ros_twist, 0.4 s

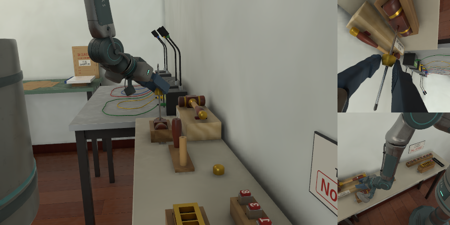R 722 27 987, 83 -13 -55, 16 99 0, 32. Base. Camera -140 -510 1155, 84 48 -24, 49 -87 -3

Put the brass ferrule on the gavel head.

twist: {linear: {x: 0.001, y: -0.001, z: -0.165}, angular: {x: 0.00, y: 0.00, z: 0.00}}
gripper: {position: 0.022}
cmd_vel: {linear: {x: 0.000, y: 0.000}, angular: {z: 0.000}}
